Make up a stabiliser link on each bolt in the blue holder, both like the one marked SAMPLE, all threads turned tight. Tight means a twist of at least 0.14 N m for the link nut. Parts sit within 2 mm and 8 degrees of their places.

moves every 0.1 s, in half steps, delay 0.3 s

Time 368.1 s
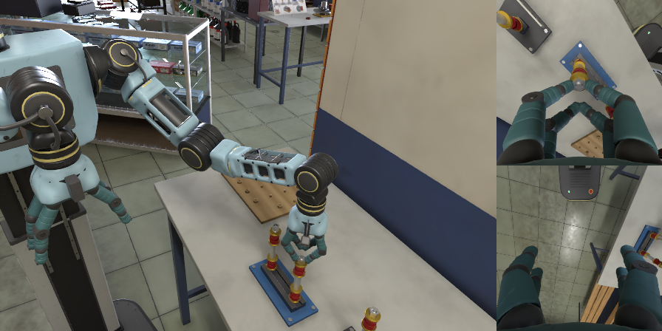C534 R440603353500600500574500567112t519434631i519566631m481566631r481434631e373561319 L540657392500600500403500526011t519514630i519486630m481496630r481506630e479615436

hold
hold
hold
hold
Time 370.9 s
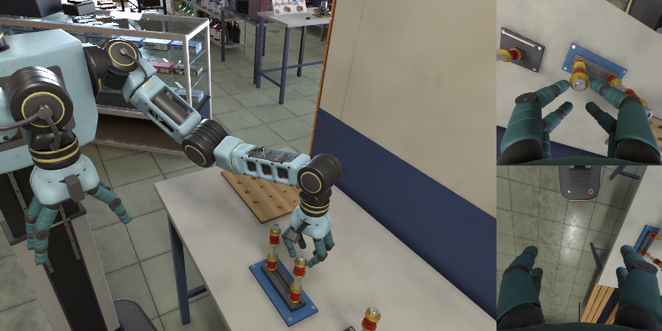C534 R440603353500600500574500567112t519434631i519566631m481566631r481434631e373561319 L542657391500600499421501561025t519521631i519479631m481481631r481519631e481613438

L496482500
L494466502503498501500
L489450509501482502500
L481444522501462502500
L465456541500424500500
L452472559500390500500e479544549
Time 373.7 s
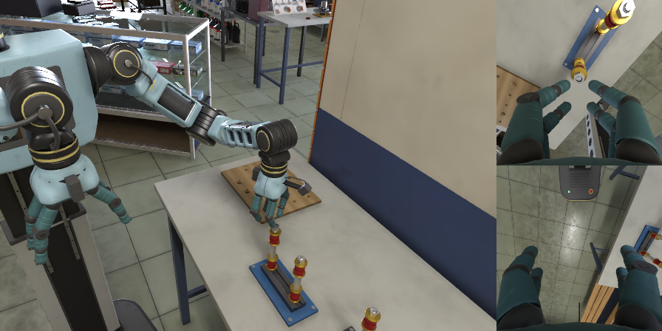C534 R440603353500600500574500567112t519434631i519566631m481566631r481434631e373561319 L521649413500600501450500414024t519520631i519480631m481480631r481520631e478618472

L498518501t500496500i500505500m500505500r500496500e505488511
L498510501e504492507
Lr500496500
Lt500496500i500504500m500504500r500496500
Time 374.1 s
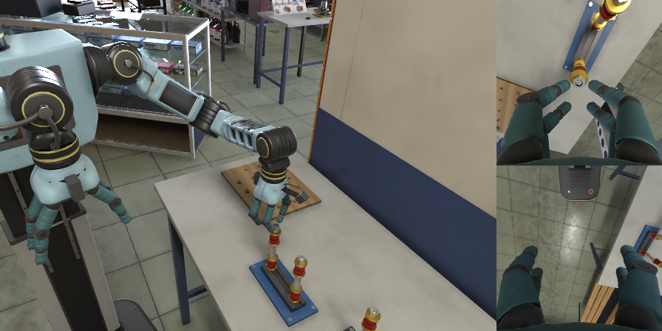C534 R440603353500600500574500567112t519434631i519566631m481566631r481434631e373561319 L522653414500600501439501421024t519520631i519480631m481480631r481520631e480615476

Lt500499500i500503499m500503499r500498499
Lt500491497i500516494m500515494r500485494
Lt500483492i500528485m500526486r500474486
Lt500481490i500530482m500527484r500473484
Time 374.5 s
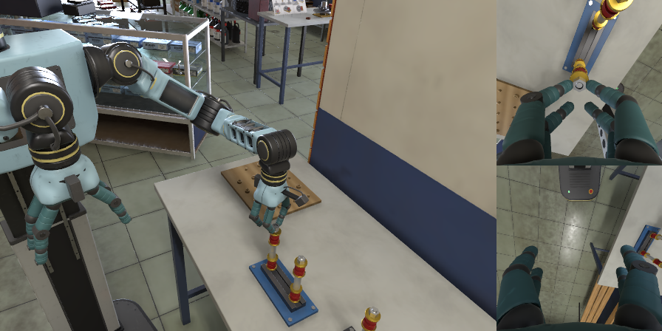C534 R440603353500600500574500567112t519434631i519566631m481566631r481434631e373561319 L522655414500600501439501421016t519516631i519484631m481485631r481515631e480614477

Lt500482491i500529484m500519488r500481489
Lt500484493i500526486m500517491r500483491
Li500526487r500484492
Li500525487m500516492
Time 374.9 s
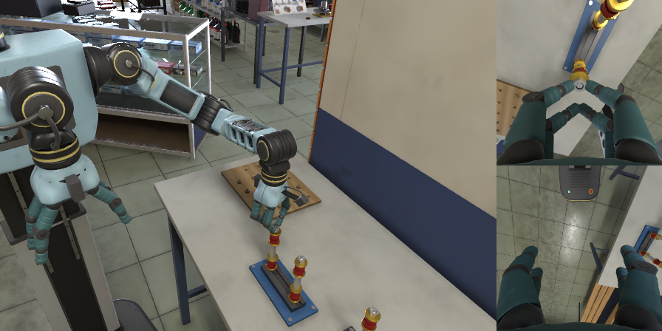C534 R440603353500600500574500567112t519434631i519566631m481566631r481434631e373561319 L522655414500600501439501421011t519514630i519487631m481495628r481506627e480614477

Lt500485494m500515492r500485492
Lt500486494i500523488m500514492r500486492
Lt500487495i500522489m500513493r500487493
Li500521490m500512493r500488494
Lt500488495m500512494r500489494
Lm500511494
L496496498t500488496i500520491r500490495
Li500519491m500510495
hold
Lt500489495r500491495
Lt500490496i500518492m500508496r500492496
Lt500491497i500516493m500507497r500493497
hold
Lt500492497m500506497r500494497
L496498500499502498500i500515494
L499498503499528498500t500493497i500514494m500505497r500495498
L504496507500574500500
L511496510500618500500i500514495m500504498r500496498
L518498510500646500500m500505498r500495498
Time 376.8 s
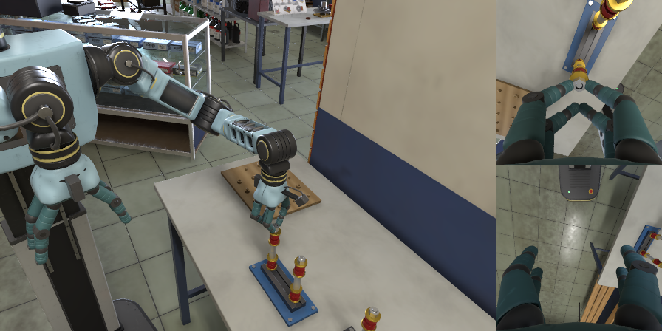C534 R440603353500600500574500567112t519434631i519566631m481566631r481434631e373561319 L522655414500600501436501423012t519514630i519486631m481494628r481506628e480614477

L520498506498658501500i500516493m500506497r500494497
L522496500501660502500
L523496495501662502500
L520498490500662500500
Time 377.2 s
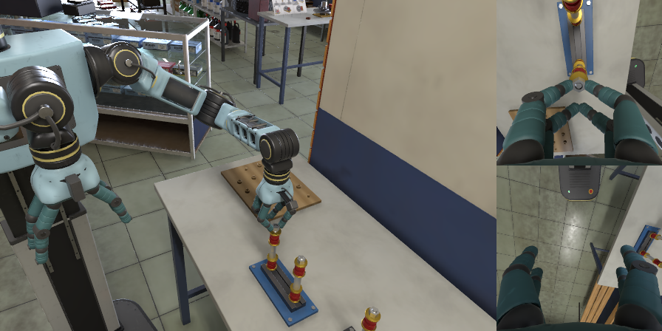C534 R440603353500600500574500567112t519434631i519566631m481566631r481434631e373561319 L524655416500600501404501471012t519514630i519486631m481494628r481506628e482610479

L516498485498664501500t500491497i500516493m500507497r500493497
L511496481500662500500i500517493m500508496
L507496477500662500500t500490496r500492496
L503498475500662500500
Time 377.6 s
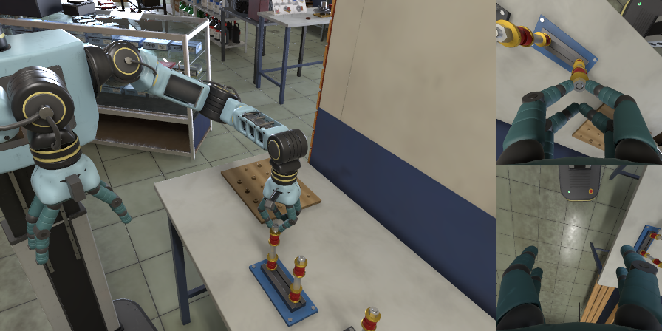C534 R440603353500600500574500567112t519434631i519566631m481566631r481434631e373561319 L528655415500600501416500555012t519514630i519486631m481494628r481506628e485605479

L497498473500664500500
L490498473500664500500r500493497
L485498476501664502500
L482498479501662502500
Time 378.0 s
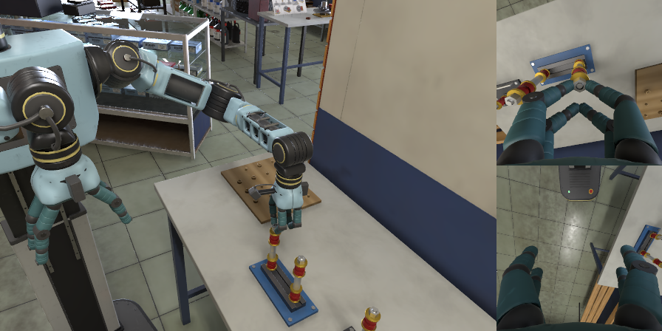C534 R440603353500600500574500567112t519434631i519566631m481566631r481434631e373561319 L530655411500600500500500600012t519514630i519487631m481494628r481506628e488602475

L477498482501662502500
L473496487500662500500
L471496492500662500500t500491497i500515494m500507497
L470498498500662500500
